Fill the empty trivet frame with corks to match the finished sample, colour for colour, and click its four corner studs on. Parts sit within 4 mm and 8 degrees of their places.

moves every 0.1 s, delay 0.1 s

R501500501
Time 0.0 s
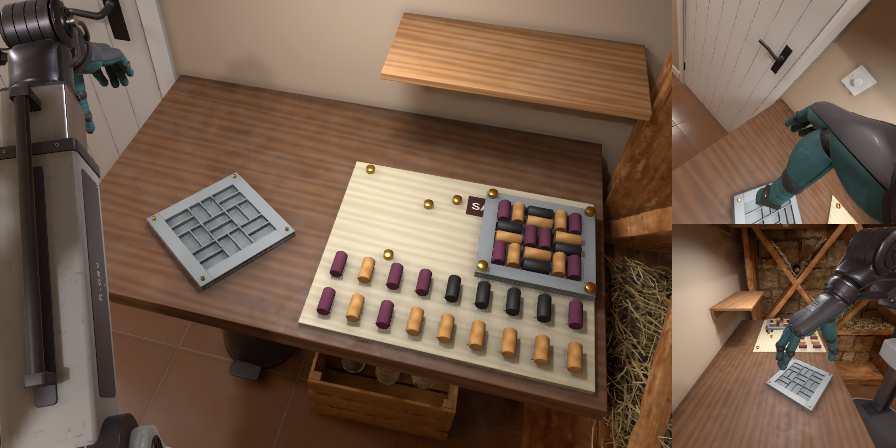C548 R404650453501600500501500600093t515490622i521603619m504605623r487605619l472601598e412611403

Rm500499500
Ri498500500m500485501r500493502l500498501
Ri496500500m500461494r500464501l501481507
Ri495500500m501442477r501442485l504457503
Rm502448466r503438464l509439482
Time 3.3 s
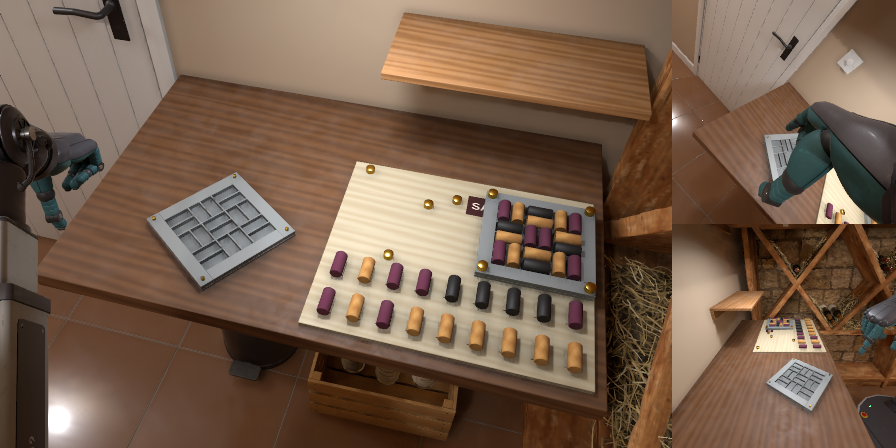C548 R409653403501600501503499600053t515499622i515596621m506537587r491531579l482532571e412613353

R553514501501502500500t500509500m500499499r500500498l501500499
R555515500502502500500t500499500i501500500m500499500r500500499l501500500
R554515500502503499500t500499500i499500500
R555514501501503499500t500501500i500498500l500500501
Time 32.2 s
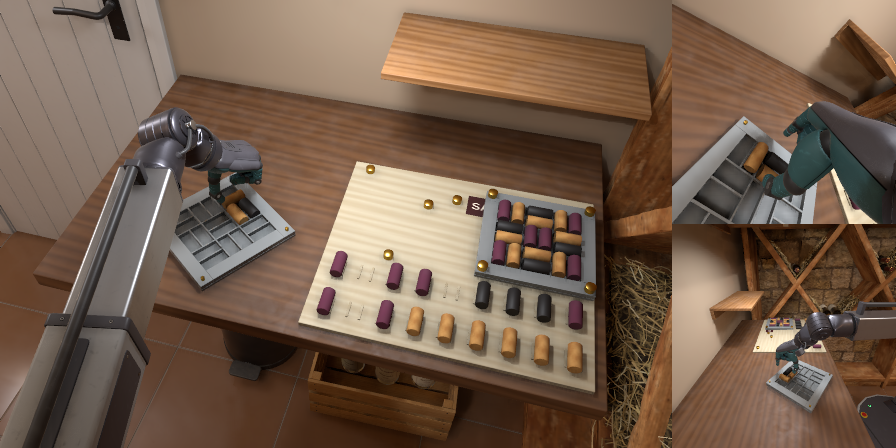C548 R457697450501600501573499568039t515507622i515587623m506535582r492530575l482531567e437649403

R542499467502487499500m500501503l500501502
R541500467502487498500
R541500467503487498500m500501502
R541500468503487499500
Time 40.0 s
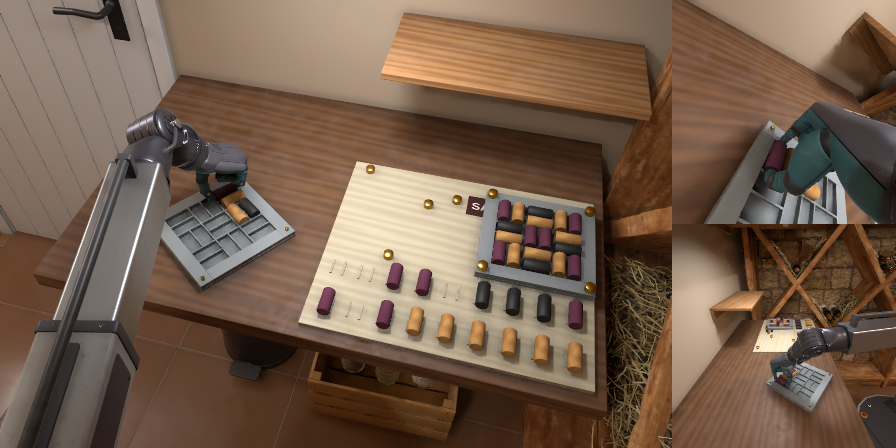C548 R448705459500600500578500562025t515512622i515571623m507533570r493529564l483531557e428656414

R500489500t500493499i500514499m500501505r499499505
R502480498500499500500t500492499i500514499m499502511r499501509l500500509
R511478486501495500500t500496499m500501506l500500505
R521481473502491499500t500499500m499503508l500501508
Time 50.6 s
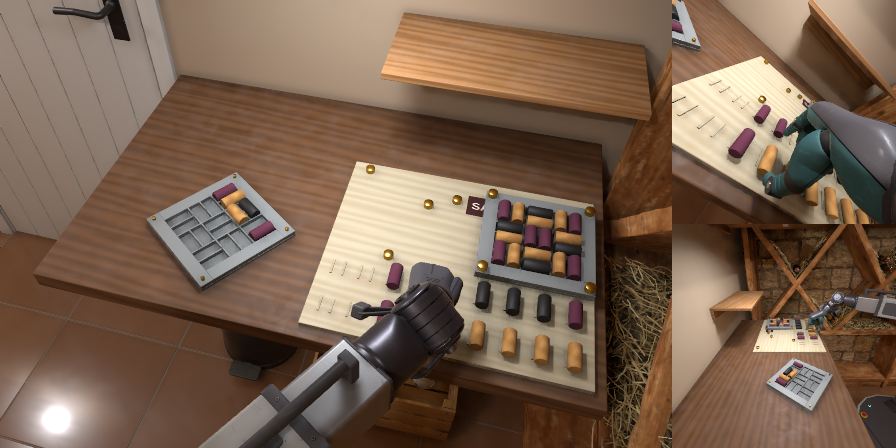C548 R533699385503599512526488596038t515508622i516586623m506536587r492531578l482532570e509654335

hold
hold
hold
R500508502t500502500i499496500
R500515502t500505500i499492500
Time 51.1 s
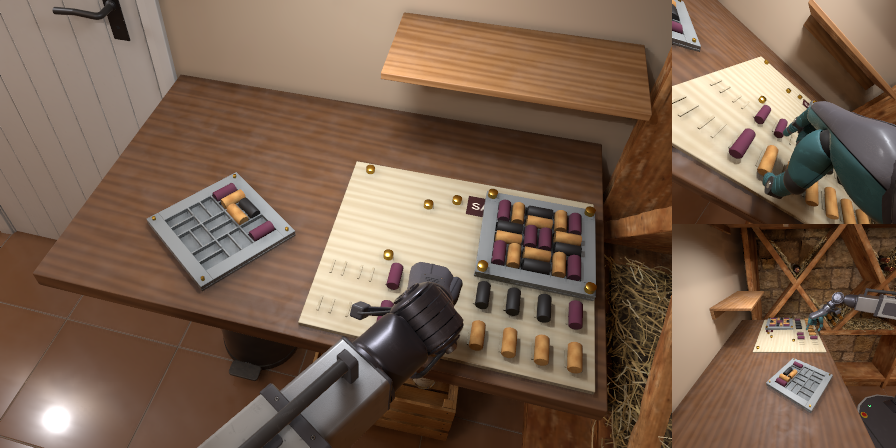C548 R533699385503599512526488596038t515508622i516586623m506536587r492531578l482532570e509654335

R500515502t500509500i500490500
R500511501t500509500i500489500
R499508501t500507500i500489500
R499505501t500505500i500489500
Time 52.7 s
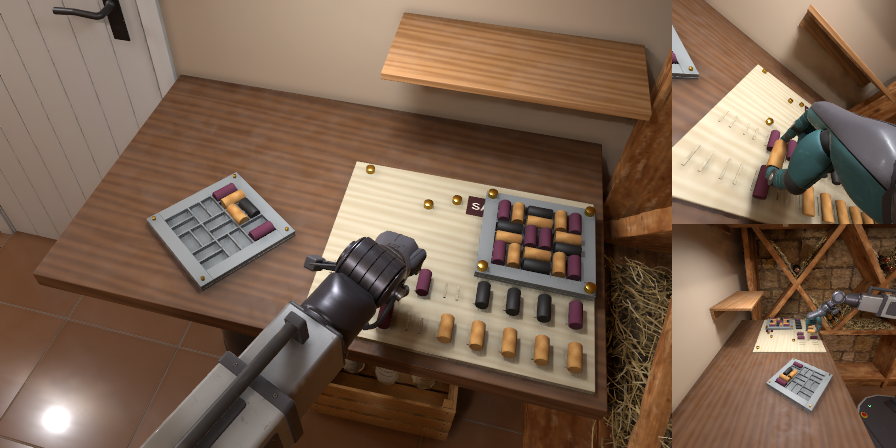C548 R517693397503600508540491591020t515516622i515570623m507532576r492529569l483530559e495648345

R456500535499510501500
R456500535498510501500t502514497m500500497r500500497
R457501534498510501500
R457501534499509502500
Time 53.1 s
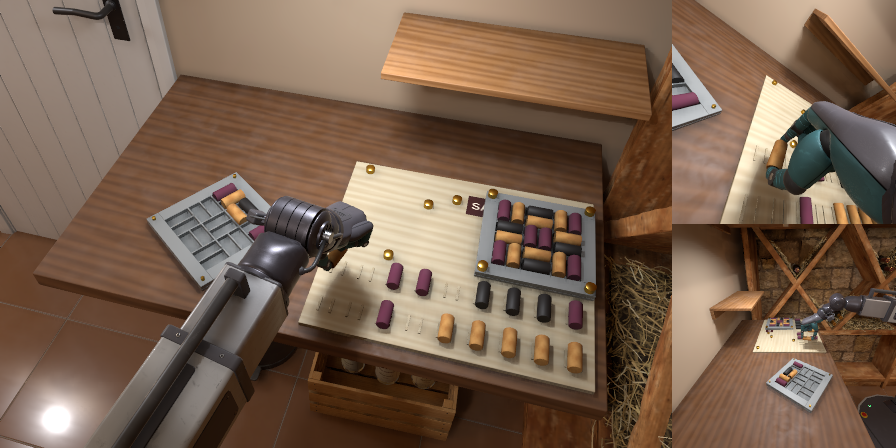C548 R501693410503600506552493585020t514516622i515570623m507532573r492528566l483531557e477647359

R457501534499509502500m500501498r500501498l501500500
R458500534498510501500
R457501534498510501500
R458502534498509502500
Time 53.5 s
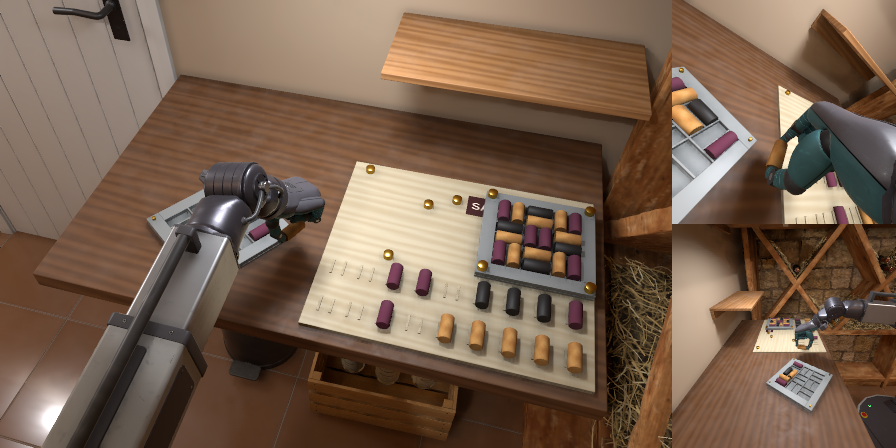C548 R480693426502600503566497575020t515516622i515570623m507533570r492529565l483531557e460647375

R463505530498509502500
R468508526499509501500
R478511518499508501500
R488511510499506501500
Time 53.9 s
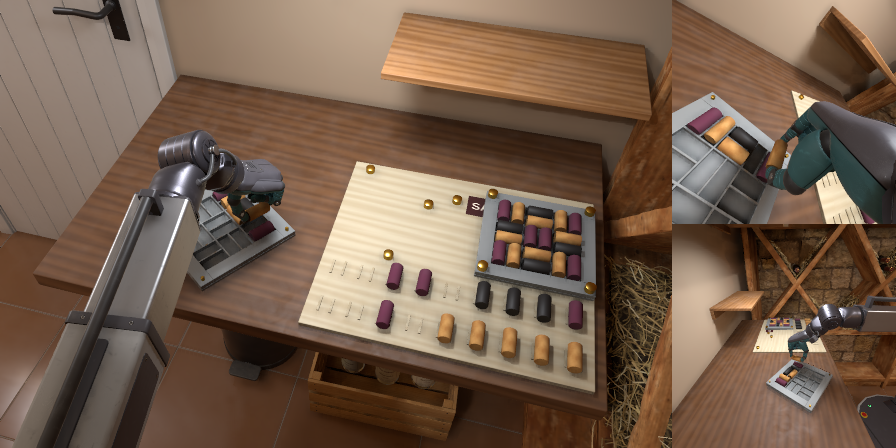C548 R465696438500600501575499566020t515516622i515570623m507533570r492529565l484531557e444647390

R496507504
hold
R500500500
hold
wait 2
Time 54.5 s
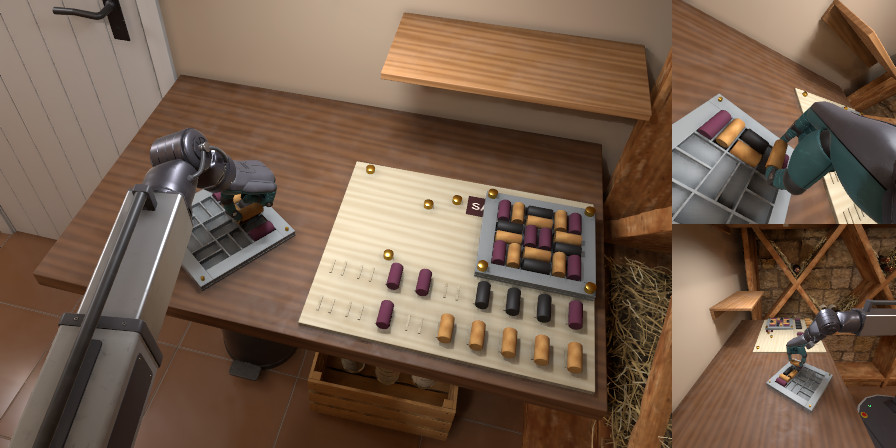C548 R463698439500600500578500563020t515516622i515570623m507533570r492529565l484531557e441650394

R501500500
hold
R501500500
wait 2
R502507501
R502513501
R502515501500499500500
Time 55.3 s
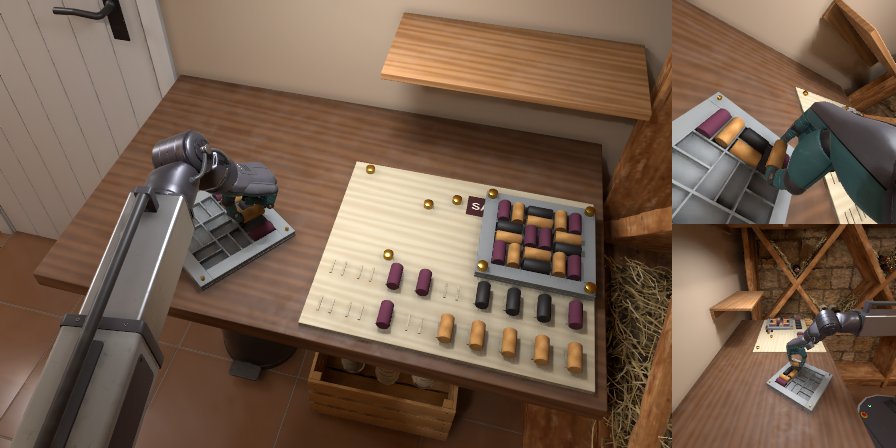C548 R463699439500600500578500563020t515516622i515570623m507533570r492529565l484531557e441650394

R501512501
R500510500
R500506500
R500503500
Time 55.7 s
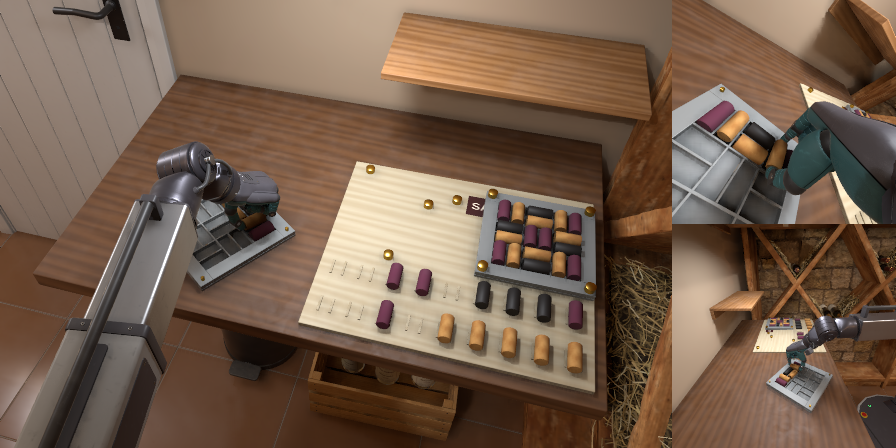C548 R464705439500600500577500564020t515516622i515570623m507533570r492529565l484531557e441655394

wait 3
R501500501t500507499i501493499
R501501501t500499500i500499500r500500501
Ri500501500r500500501
Ri500501500r500500499
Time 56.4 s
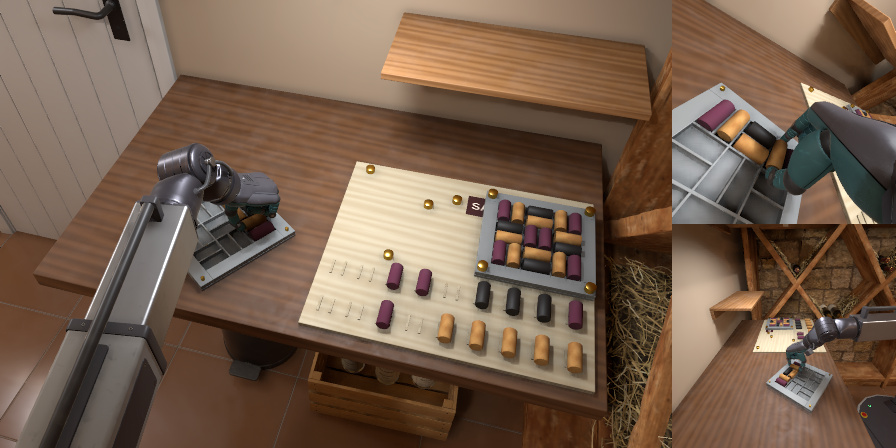C548 R464705439500600500577500564021t515516622i515571623m507533570r492529565l484531557e442656394

Rt500499500i500501500r500500499
Ri500501500
Rt500495500i500505500m500500501r499500500l500500501
R500498500t500493500i500510500m500502505r499500504l499500506
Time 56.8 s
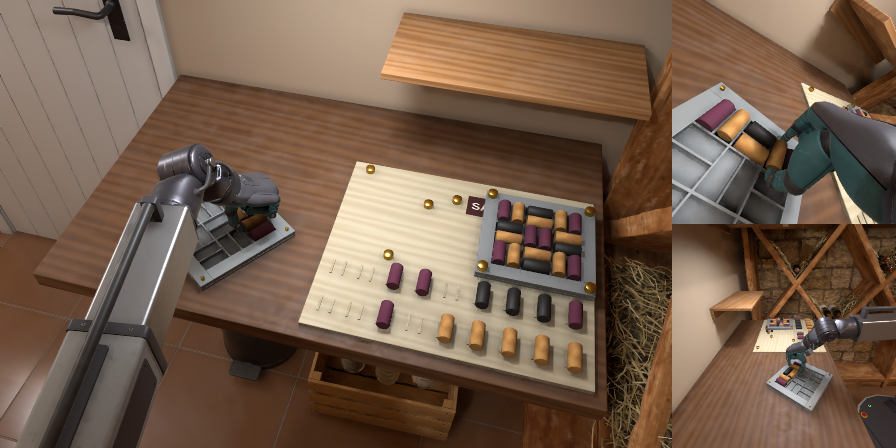C548 R464705439500600500577500564024t515514622i515573623m507533570r493529565l484531557e442656394

R500489500t500491500i500513500m500501510r500499506l500499507
R503480499i500510499m500500510r499502508l499501509
R514478491500497499500t500498500m499502510r500502506l500501504
R526482482501493499500t500501500m499502507r499502505l500501503
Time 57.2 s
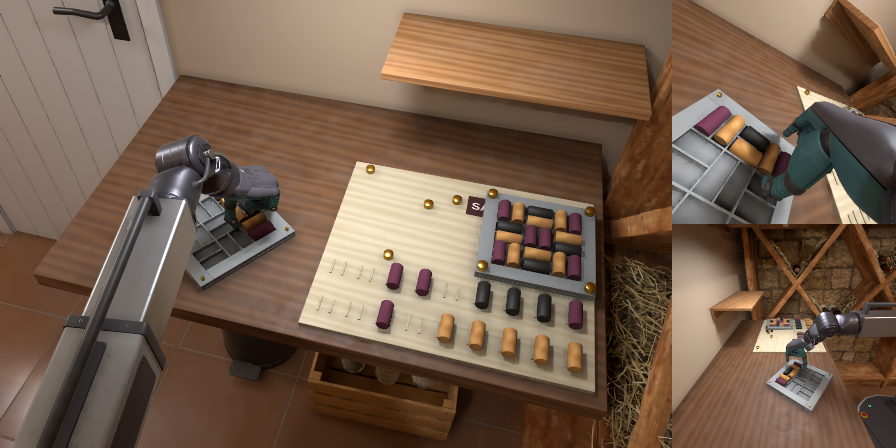C548 R464701439500600500577500564039t515505622i515585623m507534579r492528572l483530563e442652394

R536489475502491499500t500502500m499502505l500501502
R542495471502491499500t500503500m500501503r500501503l500501505
R544498469501492499500
R545499469501492499500l500501502
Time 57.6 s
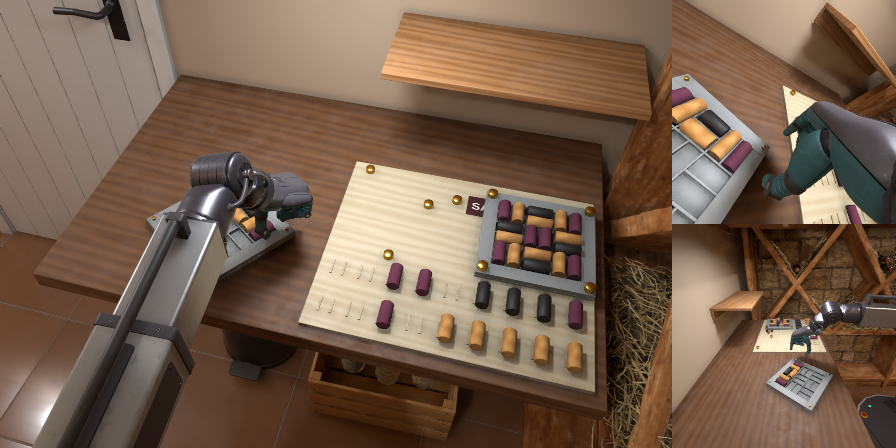C548 R480695427501600502568497573040t515507622i515587623m506536586r491531577l482532568e455648381

R544500470502491499500l500501502
R544500469502491499500
R544500469501492499500
R544501470501492499500
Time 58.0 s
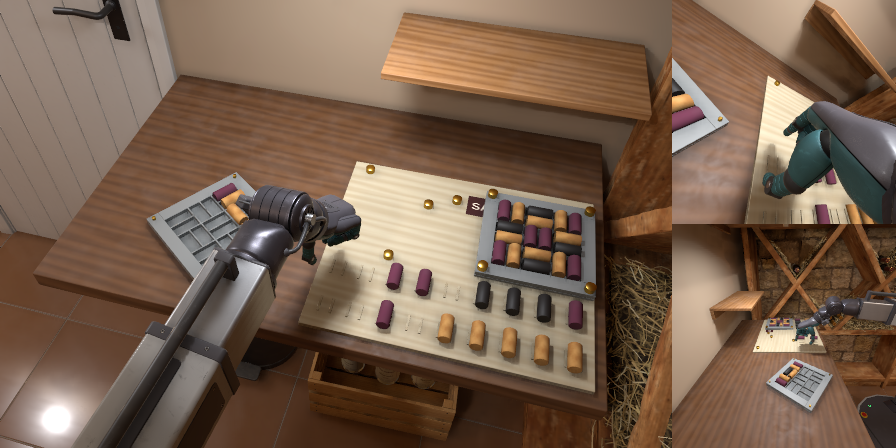C548 R497695416502600505559495581038t515508622i515587623m506536587r492531578l482532570e472649366

R544501470502491499500
R543500470502491499500
R544500469501492498500
R544500470501492498500
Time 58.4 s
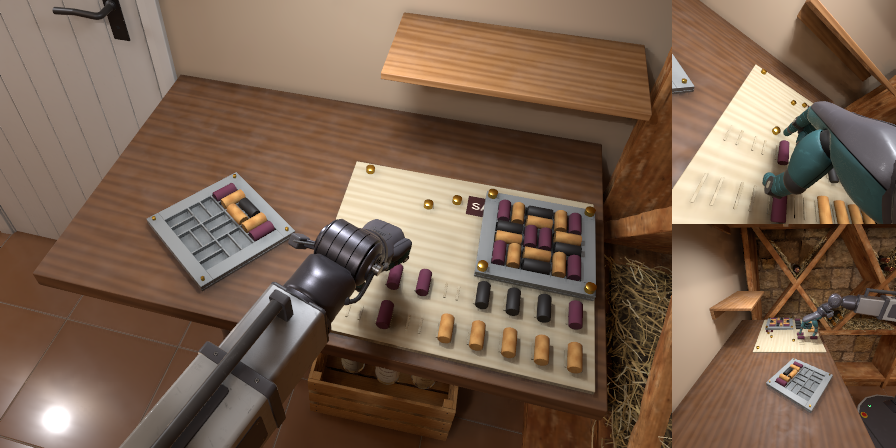C548 R518695401502600508546492588038t515508622i515587623m506536587r492531579l482533570e490650352

R544501470501491499500
R543502470501491499500
R539504473501492499500
R533506477501492499500
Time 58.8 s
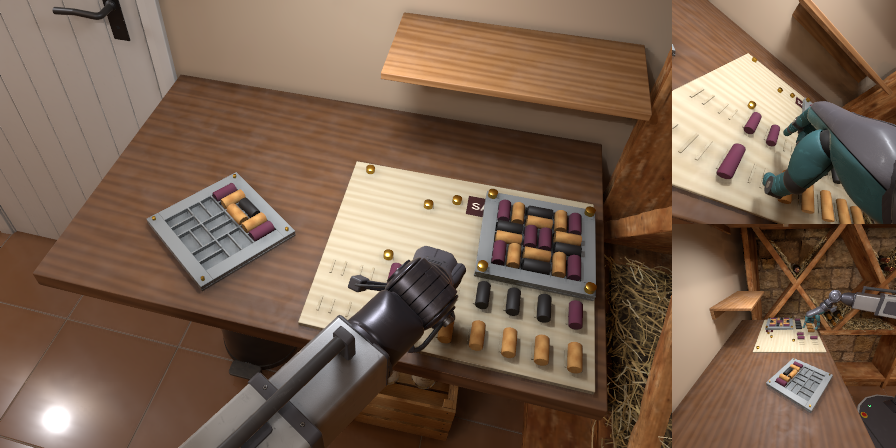C548 R536696388503599510534489593038t515508622i515587623m506536587r492531579l482533570e508651340

R523507484501493499500
R514508491501495499500
R506505497
hold
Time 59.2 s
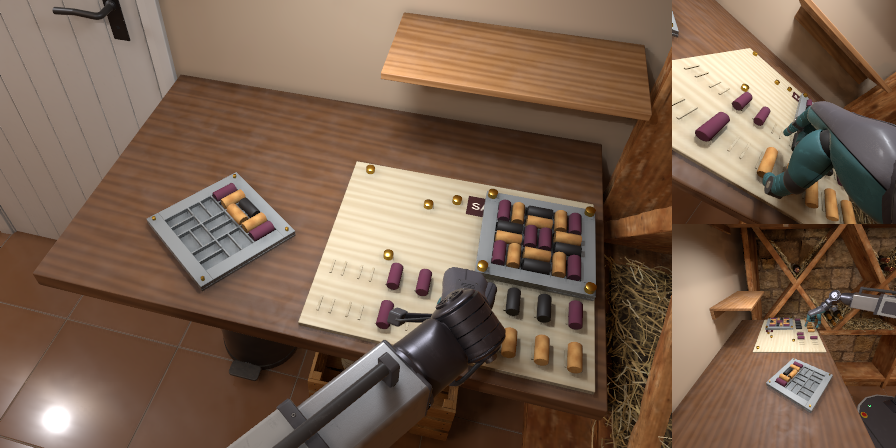C548 R545699382503599512526487596038t515508622i515587623m506536587r492531579l482533570e520653333

hold
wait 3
R499501501
R498501501
hold
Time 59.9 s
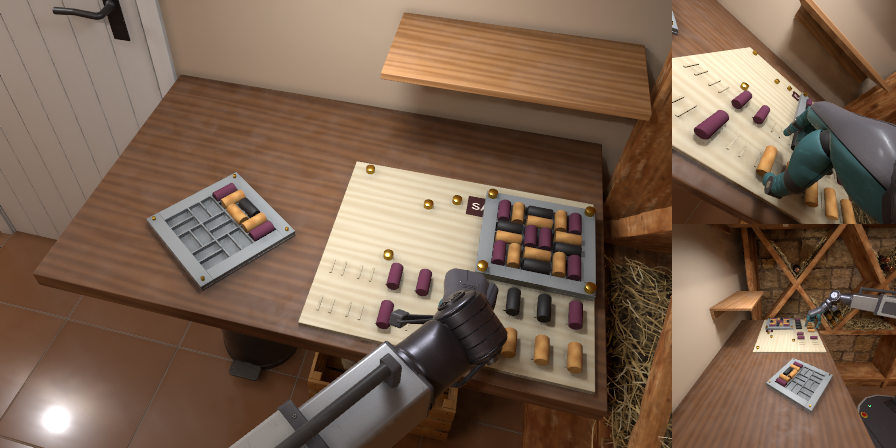C548 R545699382503599512526488596038t515508622i515587623m506536587r492531579l482533570e520654333

hold
R500500501
R500501501i500497500
R500507501t500503500i500494501
R500513501t500507500i500491501
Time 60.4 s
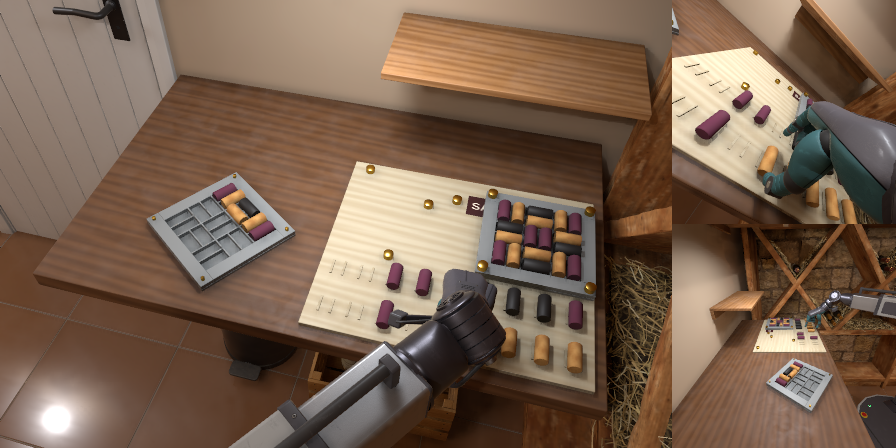C548 R545700382503599512526488596037t515508622i515585623m506536587r492531579l482533570e520654333

R500514501t500510500i500490500
R500512501i500490500
R500508501t500506500
R499504501t500505500i500494500
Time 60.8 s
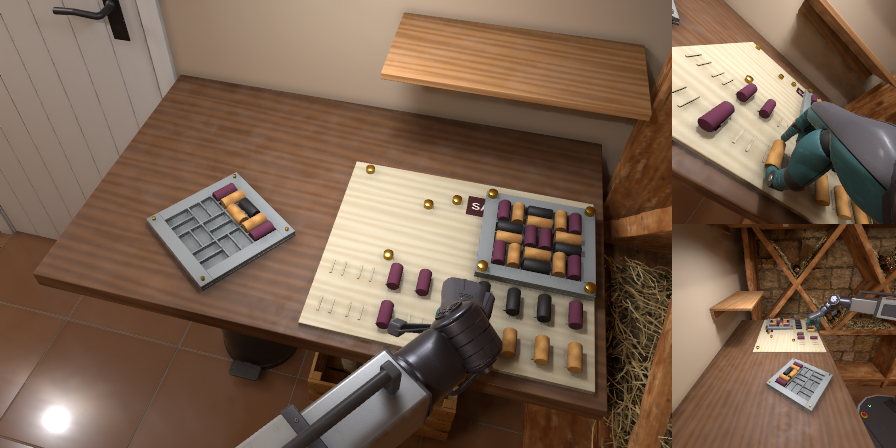C548 R545705382503599512526488596023t515517622i515575623m506536587r492531579l482533570e520659333

R499502501t500497499r500500499
Rt501501499i501490499m500499497r500499496l501499498
Rt501507498i501486498m500498496l501499496
R500498501t501510498i501490498m500498496r500499496
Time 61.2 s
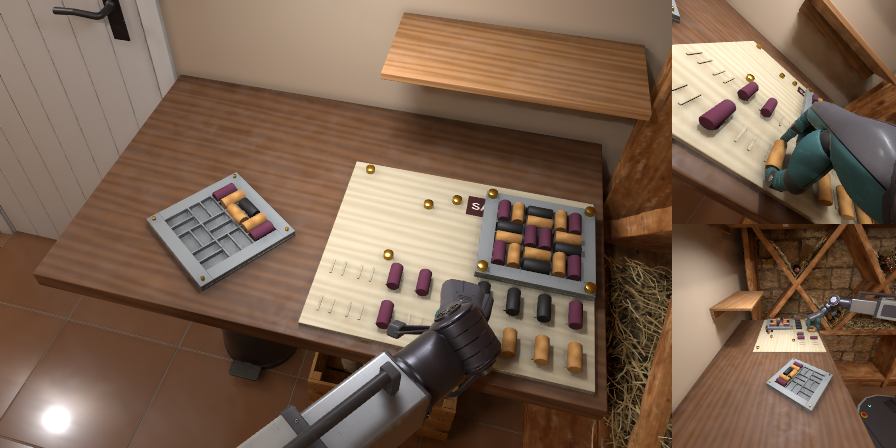C548 R545706382503599512526488596023t515515622i515570623m506536585r492531577l482532569e520659333

R500489501t501516497i501489498m500498496r500499496l502499496
R498480502500499500500m500498496r500499496l502499496
R488475506499495500500t500513498m500498496r500499496
R477474512498491500500t500512498m500499496r500499496l501499496
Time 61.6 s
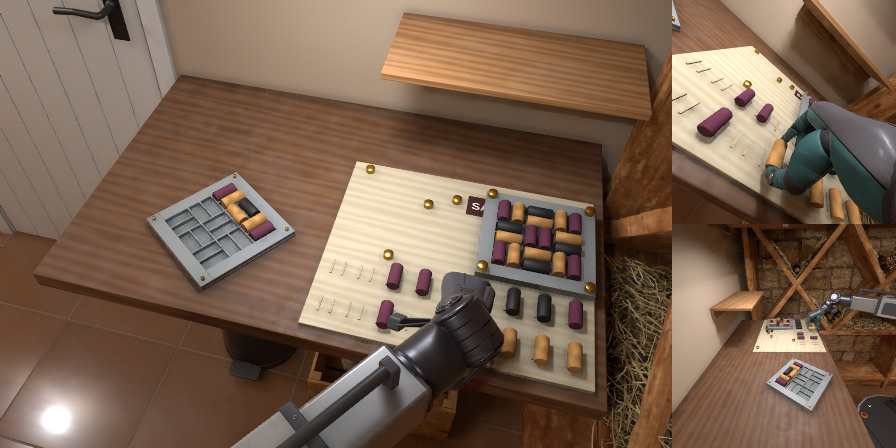C548 R544701382503599512525488596020t516517622i515570623m506533581r492530573l484531565e520656333

R465481518498489499500i501487498m500499496r500499496l500499496
R457490522499489500500m500499496r500499496l500500497
R453497523499489500500i502487498m500499496r500499496l500500498
R453499523499489500500m500499496r500499496
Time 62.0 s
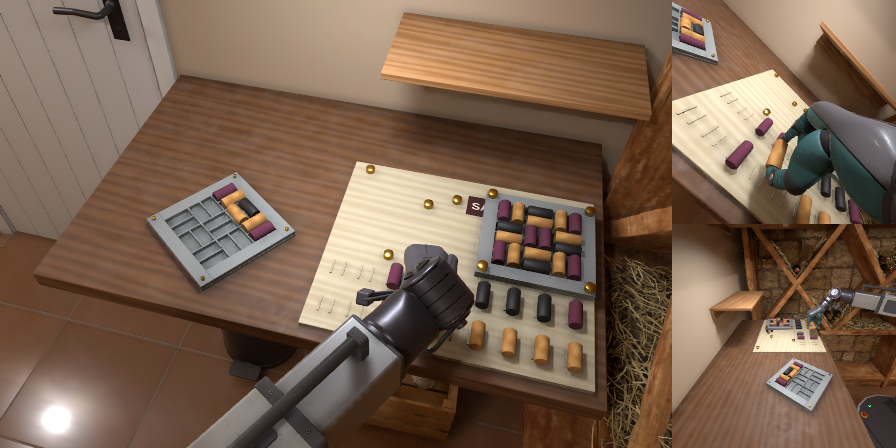C548 R531693389502599510511490599020t515516622i515570623m507532577r492529569l484530560e512648339

R452500524499489500500r500500496l500501498
R453500524499489500500m500500497
R453500524498489501500
R453500524498489501500m500501498r500500497
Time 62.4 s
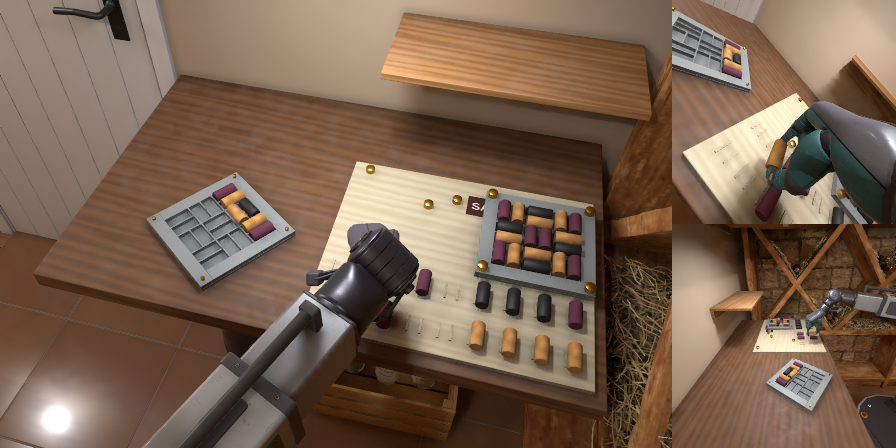C548 R511693398502600508495492600020t515516622i515570623m507531573r492528566l483531557e499648348

R453500523499489500500
R452500523499489500500
R453500523499489501500
R453501524499488501500
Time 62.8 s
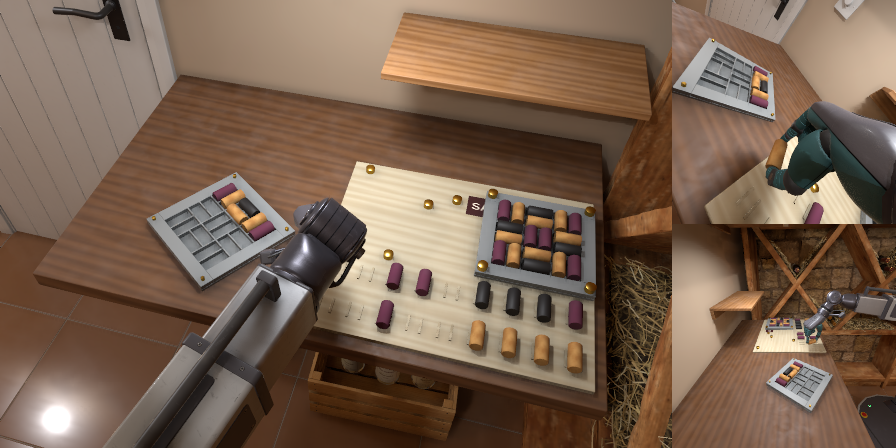C548 R488693409501600506477495597020t515516622i515570623m507532571r492528564l483531556e486647358

R453501524499489500500
R453500524499489500500
R454500523499489501500
R454500523499489501500
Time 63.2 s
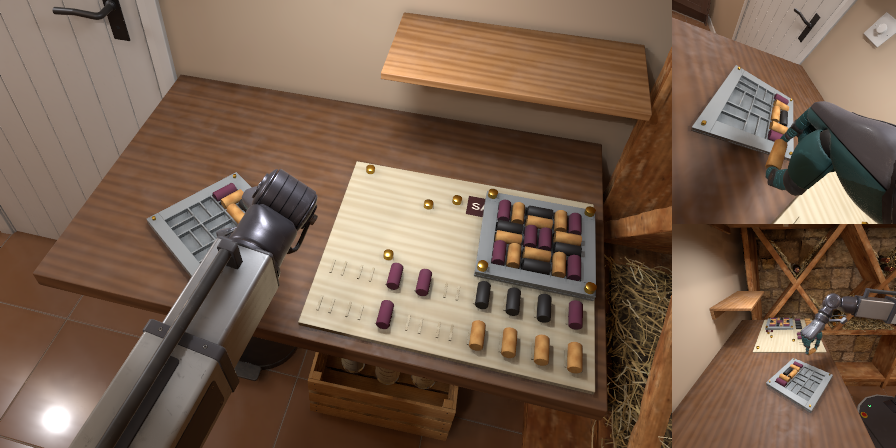C548 R467693419500600504461497592020t515516622i515570623m507532571r492528564l483531556e473646369

R454501523499489500500
R454503523499489500500
R458506521499489500500
R466508517499490501500
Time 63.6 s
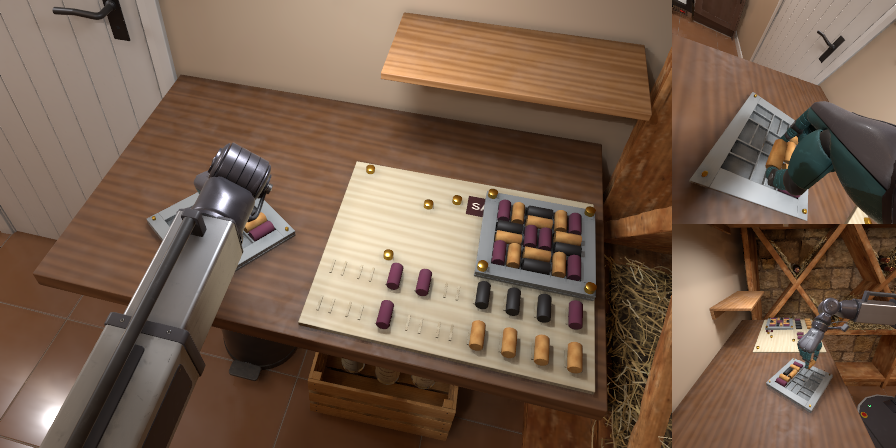C548 R448694428500600502446499584020t515516622i515570623m507532571r492528564l483531556e460646381

R478510511499492501500
R488511507499494500500
R496507503500497500500
hold
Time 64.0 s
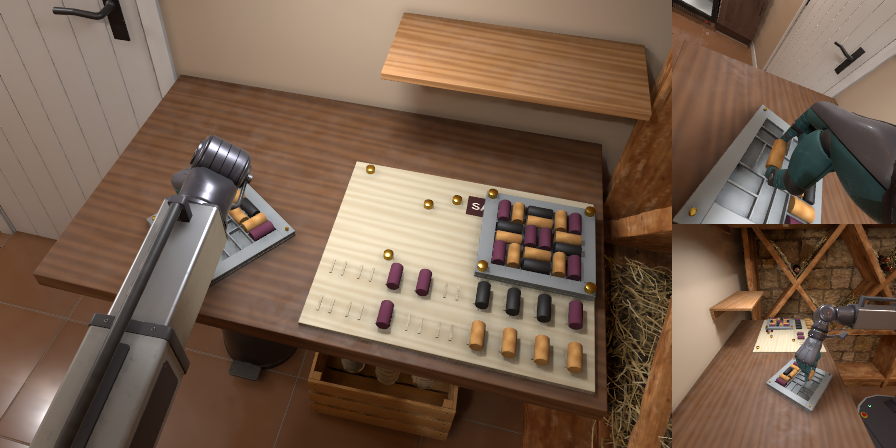C548 R439698433500600500437500578020t515516622i515570623m507532571r492528564l483531556e454649389

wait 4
R501500500
hold
hold
hold
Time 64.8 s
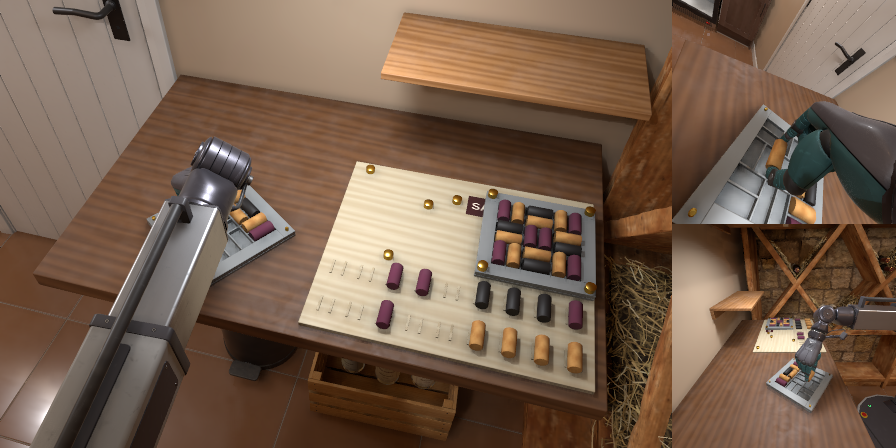C548 R439698433500600500437500578020t515516622i515570623m507532571r492528564l483531556e454650389

R500506501
R500513502
R500515501
R500513501
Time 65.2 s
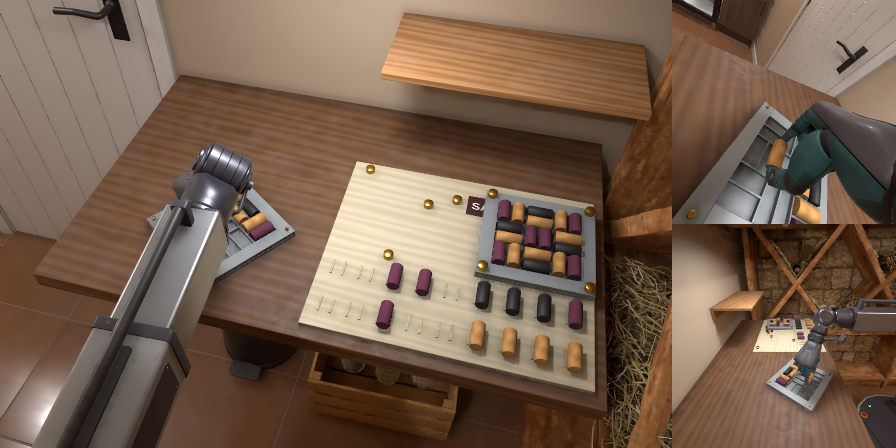C548 R439702433500600500437500578020t515516622i515570623m507532571r492528564l483531556e454652389

R500509500
R500506500
hold
hold
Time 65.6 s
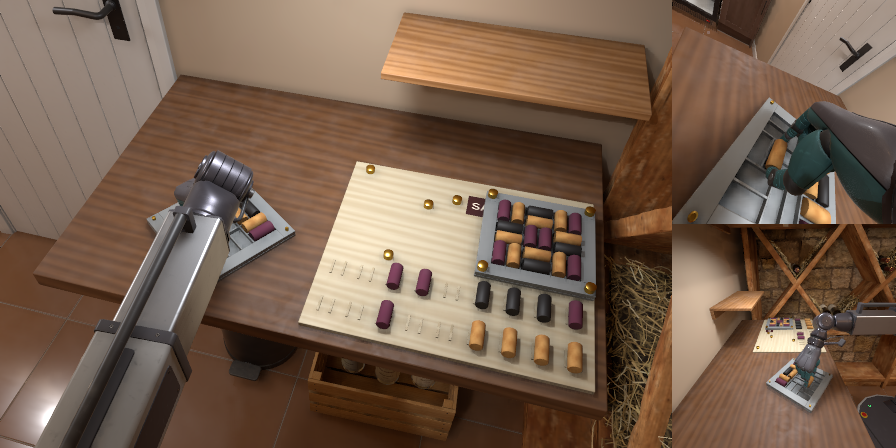C548 R439705433500600500437500578020t515516622i515570623m507532571r492528564l483531556e454656389

R500500501
hold
Rt501509499i501490499m500500499
Rt500503500i500497500m500500499r500500499
R501501500t500499500i500501500m500500501r500500499
Rm500500501r499500500
Ri500501500r499500500
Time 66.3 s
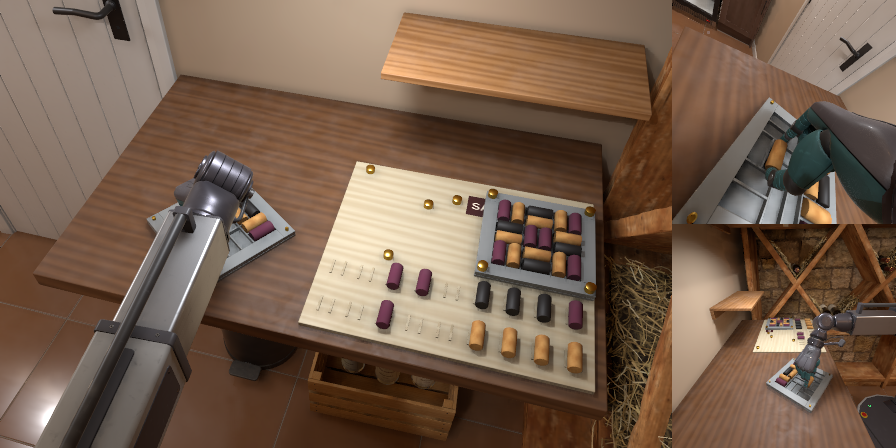C548 R439705433500600500437500578022t515515622i515571623m507532570r493528564l483531556e454656389

Rt500499500i500501500r500500499
Rt500497500i500503500r500500499
Rt500493500i500509500m500501503r500500503l500500504
R500498501t500492500i500513500m500499507r500499505l500500505
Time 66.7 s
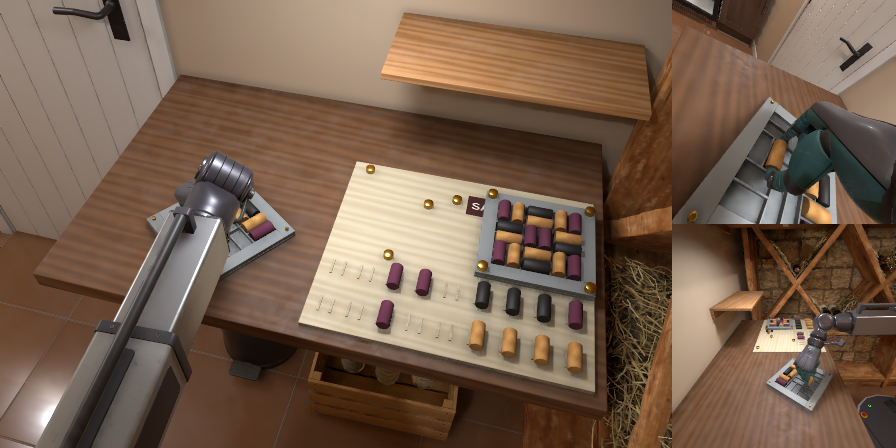C548 R439705433500600500437500578024t515514622i515573623m507532571r492528564l483531557e454656389

R500490501t500493500i500512499m500502510r499502508l500501510
R503480499t500497500m500501506r499501506l500500505
R517477495500504500500t500501500m499503508
R533481491501509501500m499503507r500501503l500500505
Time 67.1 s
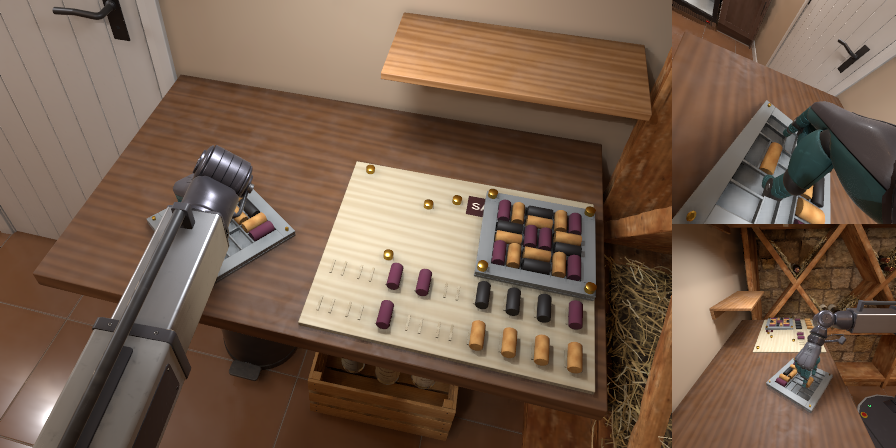C548 R439701433500600500437500578040t515505622i515586623m507533580r492529573l483531564e454652389

R545489487501511501500t500502500r500501503
R551496485501511500500
R553499485501511500500t500501500r500501502l500501502
R555500485501511500500l500501502
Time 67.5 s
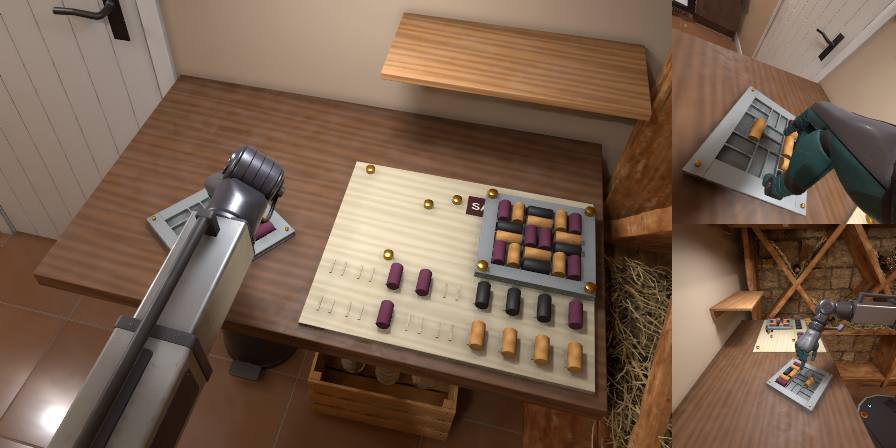C548 R453696428499600502447498585040t515507622i515587623m506536586r492530576l482531568e466648381

R555500485501511500500
R555500484501511500500l500501502
R553500484501511499500
R554501485501511499500
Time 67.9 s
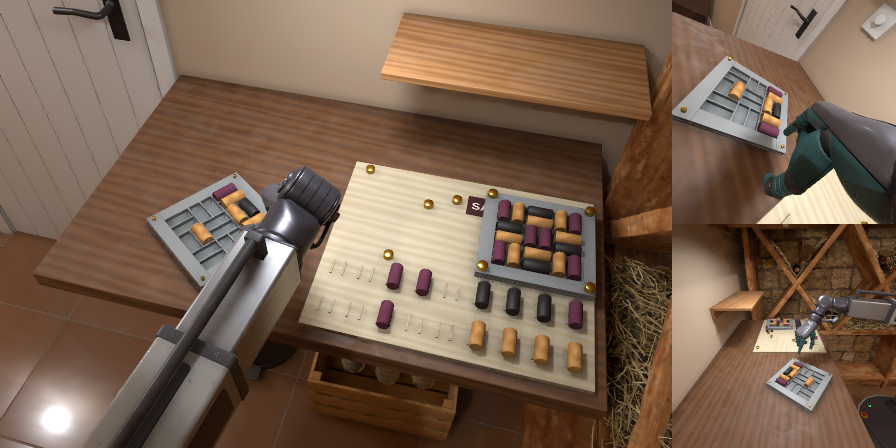C548 R480695421499600504464496593039t515508622i515587623m506536586r492531578l482532570e482649372

R553501485501511500500
R554500485501511500500
R553500485501511499500
R552501485501511499500
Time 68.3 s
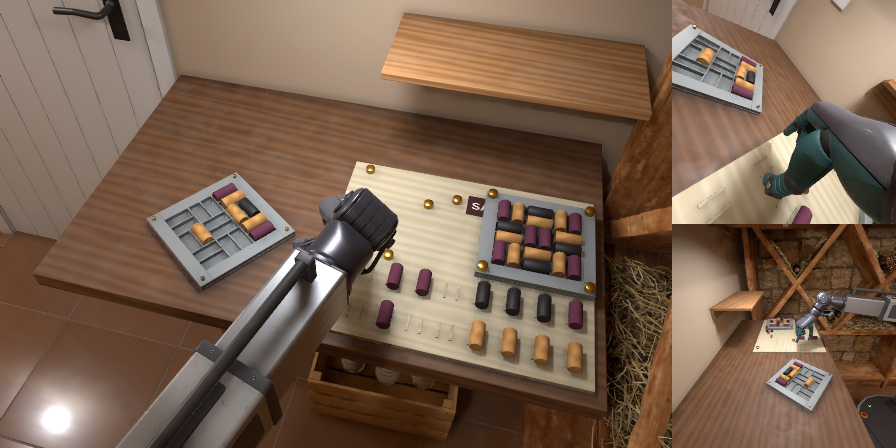C548 R503695414499600506480494598039t515508622i515587623m506536586r492531578l482532570e498649364

R553501485502511500500
R554500485502511500500
R554500485501511500500
R553500485501511499500
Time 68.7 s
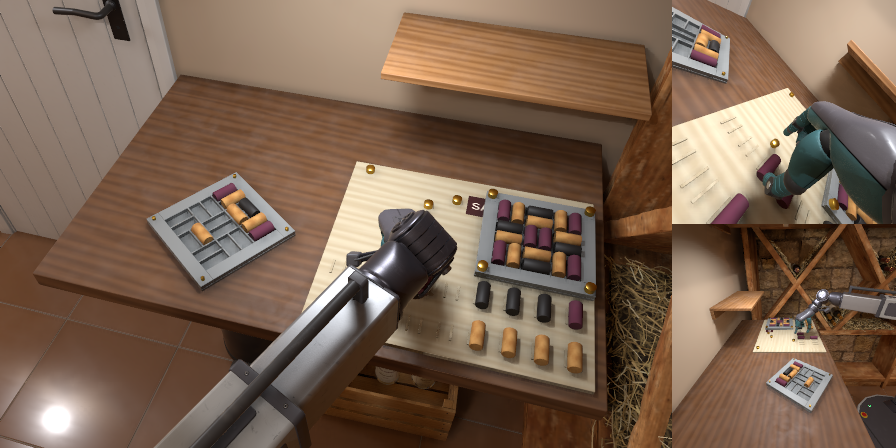C548 R526696407500600509496491600039t515508622i515587623m506536586r492531578l482532570e514650357

R552501485501511499500
R552502485501511500500
R547503487501511500500
R540505489501511499500
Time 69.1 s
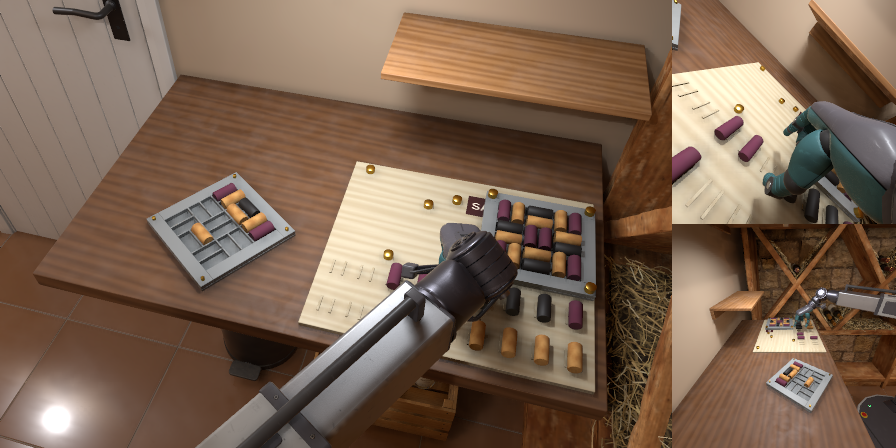C548 R548696400501599511512489599039t515508622i515587623m506536586r492531578l482532570e529651351

R528507492501509499500
R517508496501506499500
R507505498500503500500
R501502500
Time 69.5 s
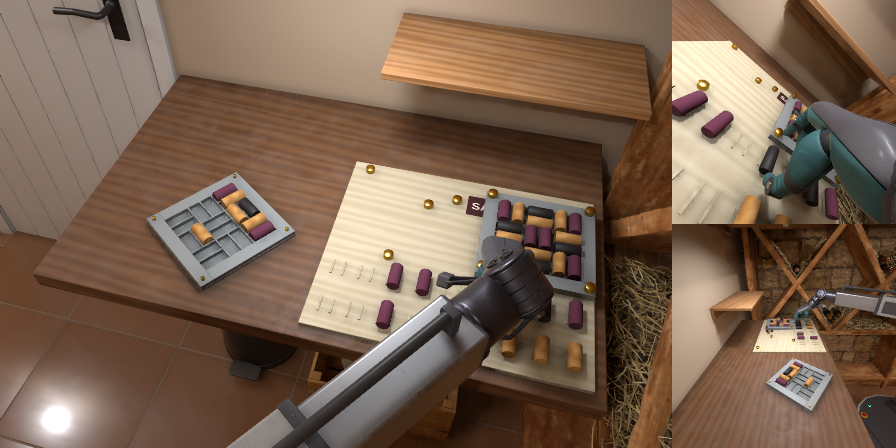C548 R562699397503599512524488596039t515508622i515587623m506536586r492531578l482532570e537653348

hold
hold
hold
hold
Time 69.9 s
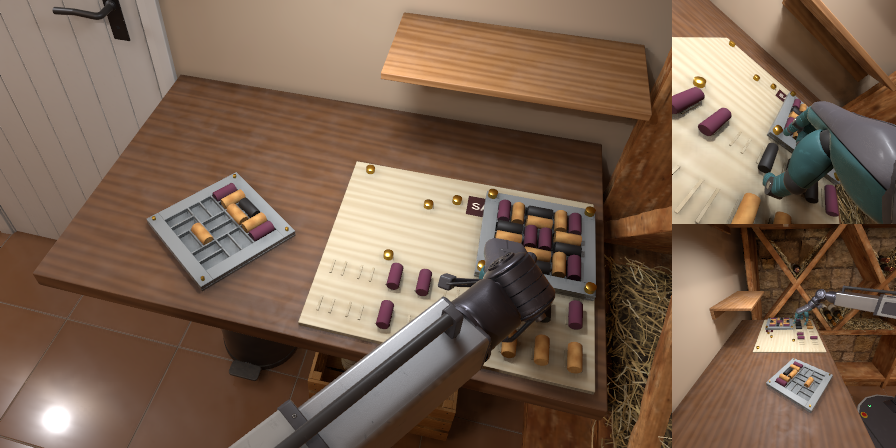C548 R562699396503599512525488596039t515508622i515587623m506536586r492531578l482532570e538654348

R499500501
hold
R499500502
hold
R499500501
hold
R499503500t500502500i499497500
R500507500t500503500i499496500
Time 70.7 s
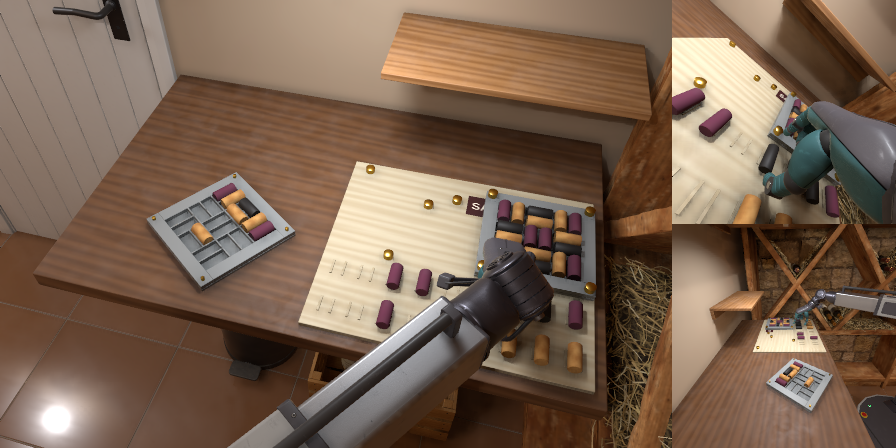C548 R562699397503599512525488596039t515508622i515587623m506536586r492531578l482532570e537654348

R500511501t500503500i500495500
R499512501
R499511501t500502500
R500508501
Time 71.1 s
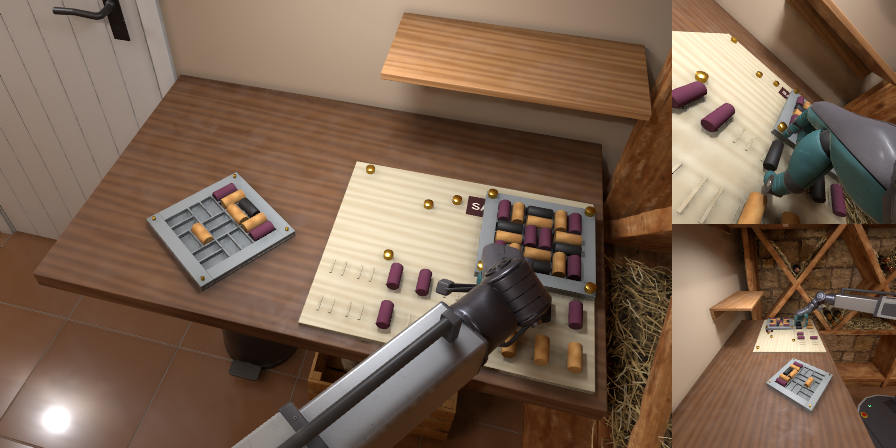C548 R562703396502599512525488596034t515511622i515582623m506536586r492531578l482532570e537657348

R500505501i500496501l501500500
Rt500501500i499500500
Rt500501500
Ri500501500l500500501
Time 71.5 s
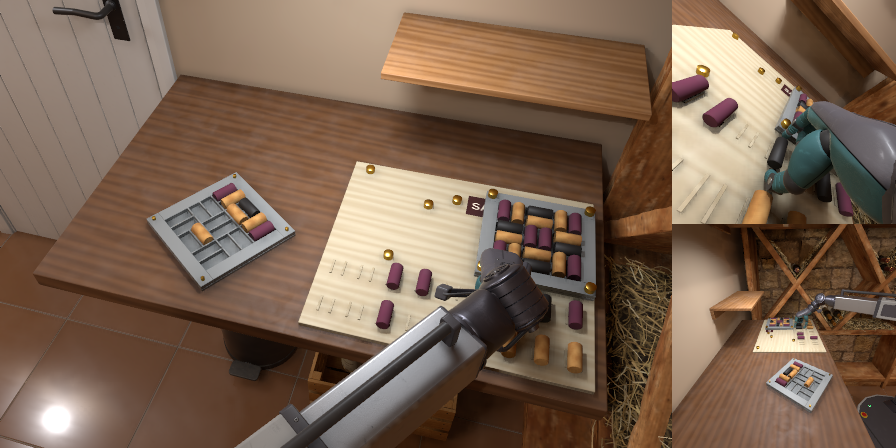C548 R562706397503599512525488596031t515512622i515580623m506536586r492531578l482532570e537659348

hold
Rt500502500
Rt500506500i500497500
R499501500t500509500i500493500
Rt500510500i500492500
R500500501i500492500
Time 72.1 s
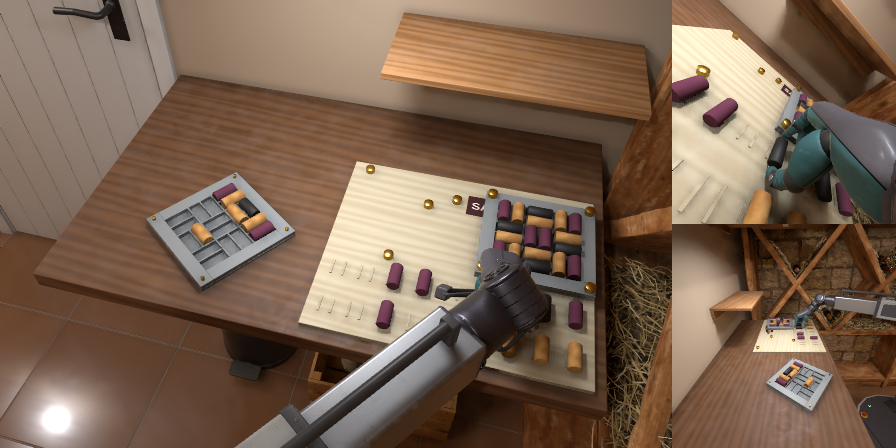C548 R562706397503599512525488596027t515516622i515580623m506536586r492531578l482532571e537659348

Rt500496500i500502500
Rt500501499i500498500m500499498r500500497l501500498
Rt501507497i501493499m501498496r500499496l502499496
R499495501t501510497i501490499r500499496
